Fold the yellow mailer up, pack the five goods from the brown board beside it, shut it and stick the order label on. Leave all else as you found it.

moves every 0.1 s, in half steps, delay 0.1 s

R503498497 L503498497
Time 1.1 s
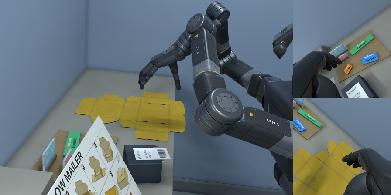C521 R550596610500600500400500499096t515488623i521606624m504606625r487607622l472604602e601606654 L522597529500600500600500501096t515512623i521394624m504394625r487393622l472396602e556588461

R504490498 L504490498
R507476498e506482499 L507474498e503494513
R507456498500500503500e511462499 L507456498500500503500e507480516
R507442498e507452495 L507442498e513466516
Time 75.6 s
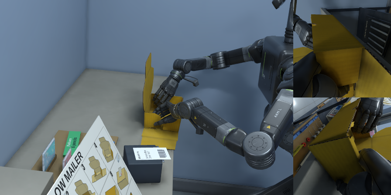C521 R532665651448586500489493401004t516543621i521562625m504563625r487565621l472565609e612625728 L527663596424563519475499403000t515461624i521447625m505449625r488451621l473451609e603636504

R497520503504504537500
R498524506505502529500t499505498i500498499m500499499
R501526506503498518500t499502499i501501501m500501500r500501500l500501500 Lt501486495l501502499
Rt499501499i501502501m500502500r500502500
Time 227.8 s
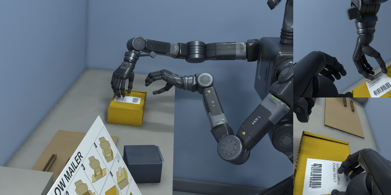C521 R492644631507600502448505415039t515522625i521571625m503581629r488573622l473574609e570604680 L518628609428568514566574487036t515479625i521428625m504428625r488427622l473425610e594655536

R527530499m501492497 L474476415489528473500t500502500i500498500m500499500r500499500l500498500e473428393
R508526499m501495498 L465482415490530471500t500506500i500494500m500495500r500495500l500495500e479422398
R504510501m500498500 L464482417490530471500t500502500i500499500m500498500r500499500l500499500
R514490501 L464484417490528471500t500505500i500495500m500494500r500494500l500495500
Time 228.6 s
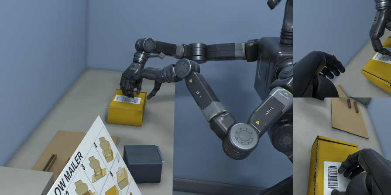C521 R501644630507600502447506416034t515522625i521571625m504572625r488573622l473574609e574608691 L508621578463590522577543452054t515487625i521419625m504418625r487418622l473416610e587628503

R520528501
R507524501 L500500503
R503504500
R505470509
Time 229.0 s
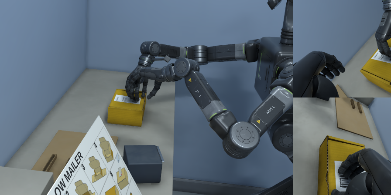C521 R506648630507600502447505416034t515522625i521571625m504571625r488573622l473574609e576612694 L508621578464591523577542452054t515488625i521419625m504418625r487418622l473416610e587628503

R508434519500502500500t500498500i500502500m501503501r500501500l500502500
R512418546496504505500
R519432572495506506500t500498500i500503500m500503500r500502500l500503500
R525446590494508508500t500498500e539486575
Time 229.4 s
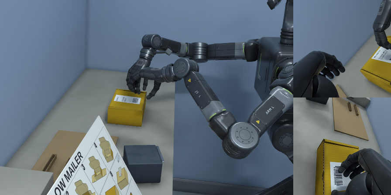C521 R507638633506600501446504416037t515521625i521573625m504573625r488573622l473575609e577608698 L508621577464591523577542452054t515488625i521419625m504418625r487418622l473416610e587628503

R525452593494508508500t500498500i500502500m500502500r500502500l500502500e545486575
R524452591494508508500t500497500i500502500m500502500r500502500l500502500
R524452589494508508500m500502500r500502500
R525452590494508508500t500497500i500503500m500502500r500503500l500503500
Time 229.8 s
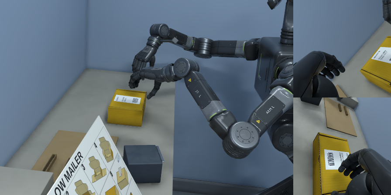C521 R512628652500600497441497419042t515519625i521575625m504575625r488576622l473578609e586606713 L508621578464591523577542452054t515488625i521419625m504418625r487418622l473416610e587628503

R523456586495508506500i500502500m500502500
R516472557496506505500
hold
R503498500
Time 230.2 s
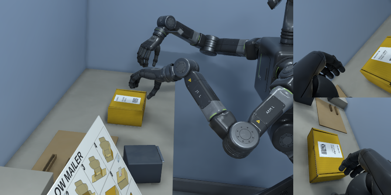C521 R516620667495600493437491423047t515516625i521578625m504578626r488578622l473581609e595604723 L508621578464591523577542452054t515488625i521419625m504418625r487418622l473416610e587628503

hold
hold
hold
hold
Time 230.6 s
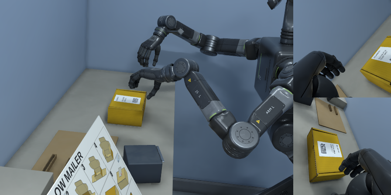C521 R516620667495600493437491423047t515516625i521578625m504578626r488578622l473581609e595604723 L508621578464591523577542452054t515488625i521419625m504418625r487418622l473416610e587628503

R501496498 L506496499
L507496501
hold
hold
hold
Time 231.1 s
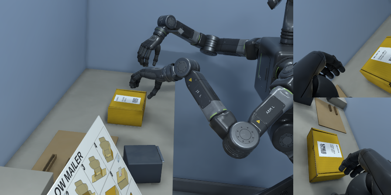C521 R516620667495600493437491423047t515516625i521578625m504578626r488578622l473581609e595604723 L509621578464591523577542452054t515488625i521419625m504418625r487418622l473416610e587628503

hold
hold
hold
hold
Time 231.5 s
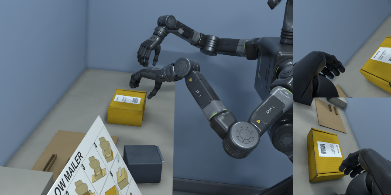C521 R516620667495600493437491423047t515516625i521578625m504578626r488578622l473581609e595604723 L509621578464591523577542452054t515488625i521419625m504418625r487418622l473416610e587628503

hold
hold
hold
hold
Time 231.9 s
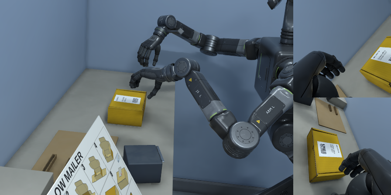C521 R516620667495600493437491423047t515516625i521578625m504578626r488578622l473581609e595604723 L509621578464591523577542452054t515488625i521419625m504418625r487418622l473416610e587628503

done
